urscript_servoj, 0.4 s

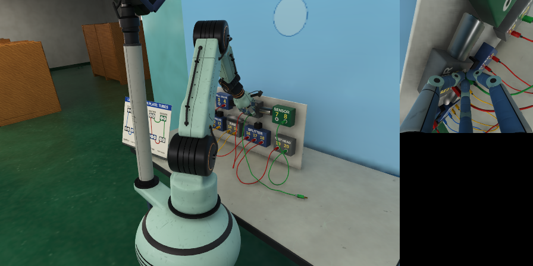R joints -31 27 102 120 -24 81, 582 259 267, 62 0 -78, -78 -1 -62, 5, tips 0 -12 147, 10 3 146, -10 3 146. Torso joints 318. Base. Camera -413 -542 738, 57 71 -41, 76 -65 -7
servoj([-0.5478, 0.4742, 1.7738, 2.1012, -0.4243, 1.4107])
rq_move(246)
set_thumb([0.000, -0.012, 0.147])
set_index([0.010, 0.003, 0.146])
set_middle([-0.010, 0.003, 0.146])
set_torso([0.318])
set_base([0.000, 0.000, 0.0000])

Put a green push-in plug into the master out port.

servoj([-0.5689, 0.4519, 1.8562, 1.8128, -0.4153, 1.7131])
rq_move(218)
set_thumb([0.000, -0.017, 0.147])
set_index([0.017, 0.008, 0.146])
set_middle([-0.017, 0.009, 0.146])
set_base([0.000, 0.000, -0.0005])
